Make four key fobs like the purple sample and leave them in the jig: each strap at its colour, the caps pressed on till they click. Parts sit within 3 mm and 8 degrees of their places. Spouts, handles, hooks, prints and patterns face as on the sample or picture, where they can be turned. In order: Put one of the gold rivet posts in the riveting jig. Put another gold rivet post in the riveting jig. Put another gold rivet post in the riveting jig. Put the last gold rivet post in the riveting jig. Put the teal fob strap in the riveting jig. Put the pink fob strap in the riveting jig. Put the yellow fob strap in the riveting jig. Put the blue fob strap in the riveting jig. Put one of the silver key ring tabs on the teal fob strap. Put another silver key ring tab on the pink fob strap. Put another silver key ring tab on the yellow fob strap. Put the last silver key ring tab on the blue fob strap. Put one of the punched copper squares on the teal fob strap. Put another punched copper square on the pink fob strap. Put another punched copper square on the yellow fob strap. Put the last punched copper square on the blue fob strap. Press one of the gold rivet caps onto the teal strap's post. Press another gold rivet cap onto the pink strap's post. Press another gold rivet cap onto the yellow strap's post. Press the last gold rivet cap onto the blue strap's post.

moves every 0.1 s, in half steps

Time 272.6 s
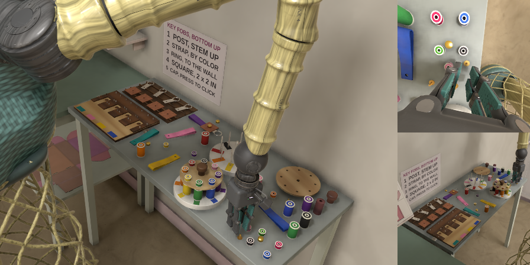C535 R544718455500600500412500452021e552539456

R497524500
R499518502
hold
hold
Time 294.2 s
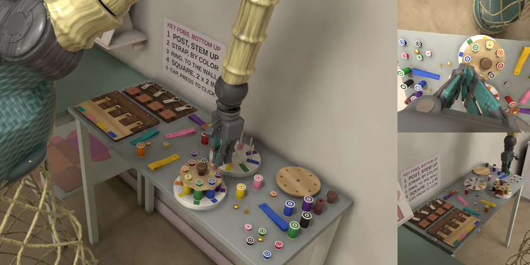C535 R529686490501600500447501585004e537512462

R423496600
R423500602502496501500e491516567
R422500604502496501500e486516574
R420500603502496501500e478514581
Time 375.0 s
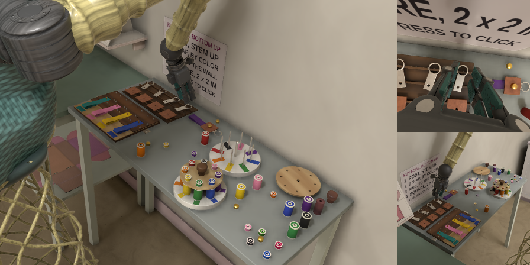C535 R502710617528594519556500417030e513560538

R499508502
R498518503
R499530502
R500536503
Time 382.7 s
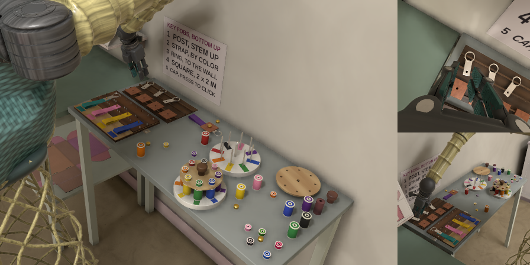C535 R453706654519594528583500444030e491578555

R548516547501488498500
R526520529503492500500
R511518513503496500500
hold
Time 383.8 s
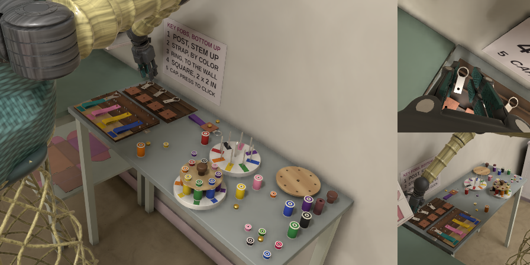C535 R460710661517594530586500449030e491585555

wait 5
R500500500
hold
hold
R501508498
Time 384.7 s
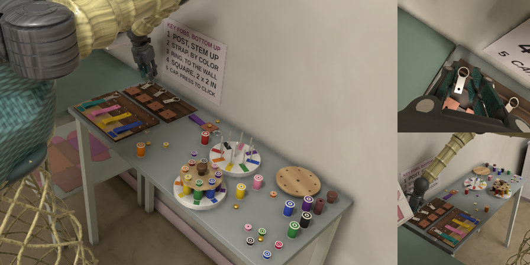C535 R460710661517594530586500449030e491586555

R501518498
R500530500
R500536500
R500530500
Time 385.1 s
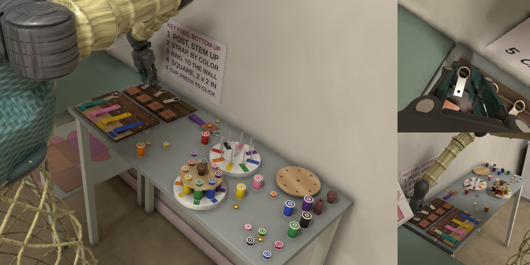C535 R460716661517594529586500449030e490590556

R500520500
hold
R500502500
hold
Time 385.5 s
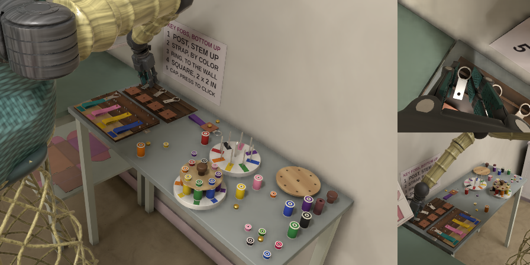C535 R460719661517594530586500449030e490592556

R500500500500500500488
hold
hold
hold
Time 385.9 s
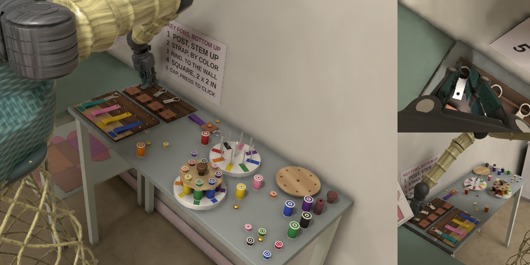C535 R460719661517594530586500449020e490592556

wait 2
R500490500
R500478497
R492464484500504500500e504458498
R483460463500510500500
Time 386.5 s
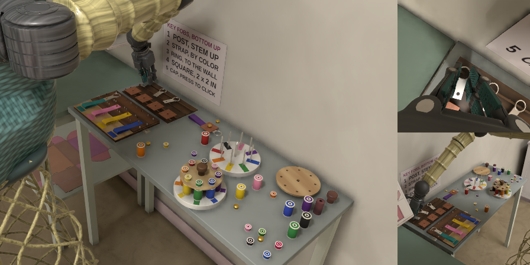C535 R460715659518594529586500448020e491588556

R471466434500514500500
R460478409498516499500
R452488393498516499500
R449496386497518500500
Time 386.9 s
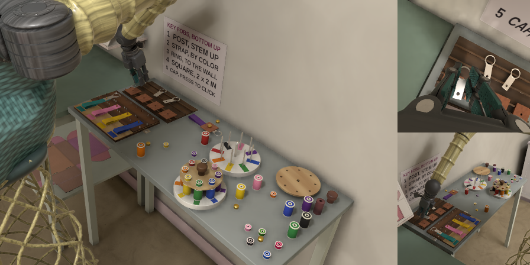C535 R452709642521594528580500439020e492574554

R451502388499518502500
R455506395498516499500
R460512412497514500500
R468518432497512500500
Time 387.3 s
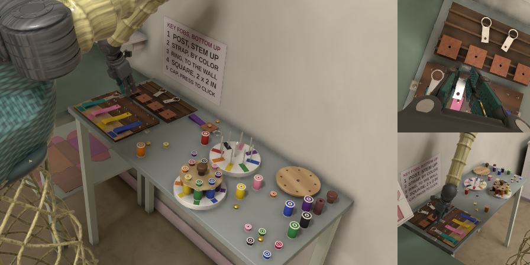C535 R442710620524594525572500431020e493569554

R482520460497510500500
R493520483
R498514496500502500500
hold
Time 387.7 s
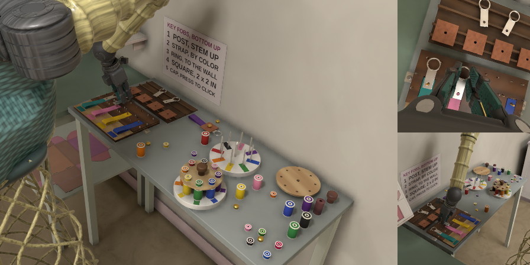C535 R440714615525594524569500427020e492572554

hold
hold
hold
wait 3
R500504500500498500500
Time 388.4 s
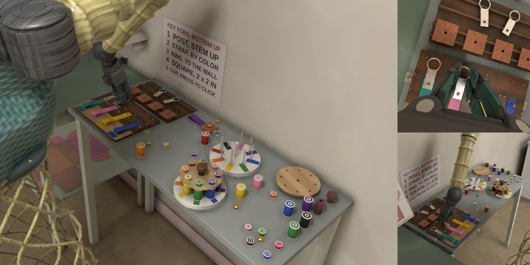C535 R439714615525594524569500428020e492572554

R500508500
R500510500
R500508500
R500508500
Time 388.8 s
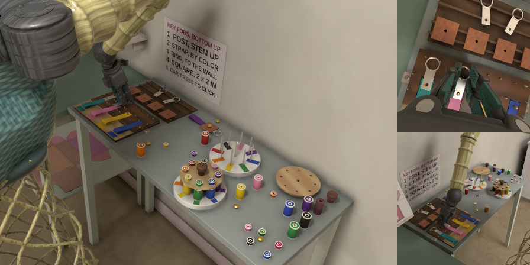C535 R440716615525594524569500428020e492573554

R500506500
hold
hold
hold
R498500499500500500504
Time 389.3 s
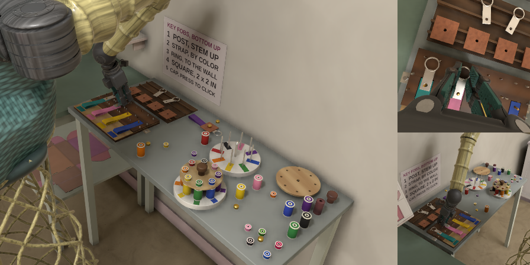C535 R440717615525594524569500428020e492574555

hold
hold
R500500500
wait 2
R500490500
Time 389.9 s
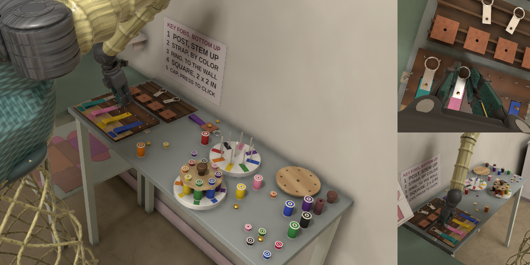C535 R440717615525594524569500428024e492574555

R502480501500498500503e500476497
R510464510500496500500
R521454518500492500500
R546456539500488500500
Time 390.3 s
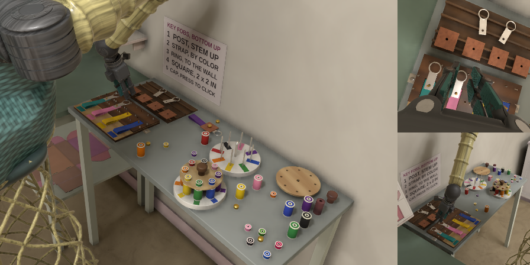C535 R443709618524594525573500431027e493568553

R568468559500486500500
R583484573499486502500
R590494577500484500503
R586502575500484500500
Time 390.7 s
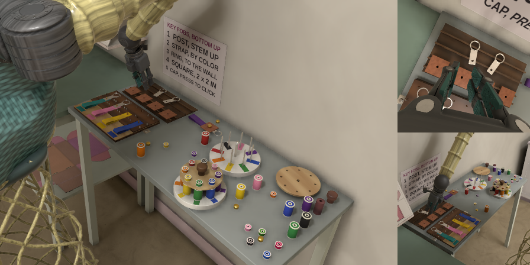C535 R461706634521594527580500440030e500567549

R581506569500486500500
R566510558502488501500
R550514544503490500500
R528520526
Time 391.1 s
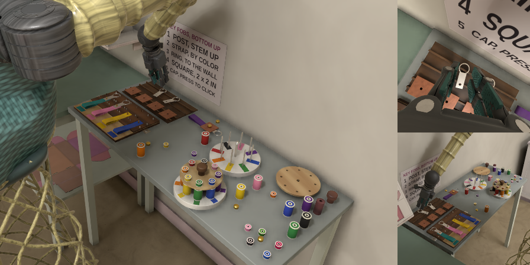C535 R474708645518594529585500447030e504574547

R510518510501496498500
R500512503
hold
hold
hold
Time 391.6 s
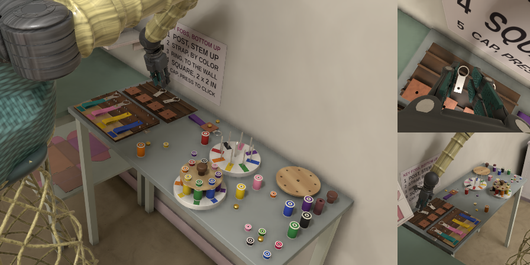C535 R475710646518594529585500448030e504577548

hold
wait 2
R498508499
R498518499500502500500
R500528500
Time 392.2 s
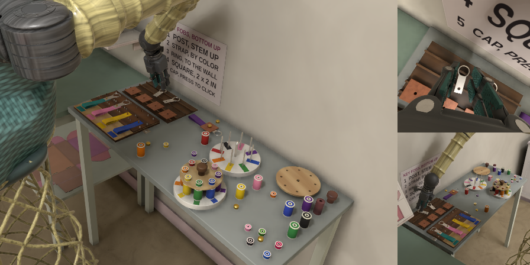C535 R475713645518594529585500447030e503578548

R500534500
R498530499
R498520499
hold
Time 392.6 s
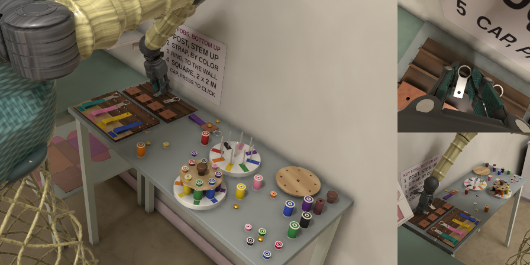C535 R475718645518594529585500447030e502582549

hold
hold
R500500500500500500488
hold
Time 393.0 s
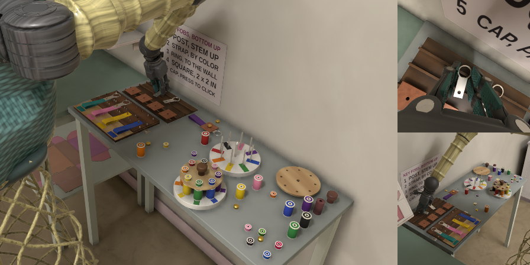C535 R475718645518594529585500447020e502583549

hold
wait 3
R500490500
R498478496
R492466484500504500500e501464498
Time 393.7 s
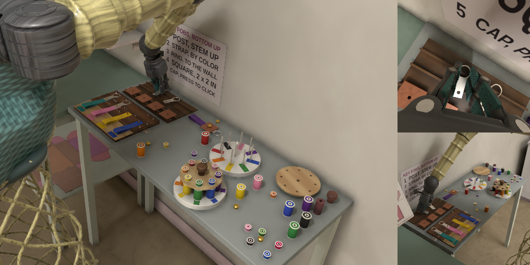C535 R475716645518594529585500447020e503581548

R482460467500508500500e505452494
R467464439500512500500e507446490
R455476413500514500500e504446491
R448490395497516500500e500452493
